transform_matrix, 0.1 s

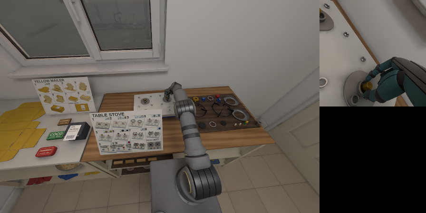R 702 16 89, 0 0 -100, 97 25 0, 8, tips 7 25 105, 20 53 106, 5 37 60. Base. Head -6 49. Camera 18 151 753, 66 -7 -75, -10 -100 0
matrix: -0.254 0.967 0.002 0.702 0.967 0.254 -0.001 0.016 -0.002 0.002 -1.000 0.089; gripper: 0.008; thumb: 0.007 0.025 0.105; index: 0.020 0.053 0.106; middle: 0.005 0.037 0.060
base: 0.000 0.000 0.000
head: -0.099 0.851

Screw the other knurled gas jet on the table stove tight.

gripper: 0.000; thumb: 0.004 0.033 0.105; index: 0.023 0.046 0.106; middle: 0.005 0.037 0.059
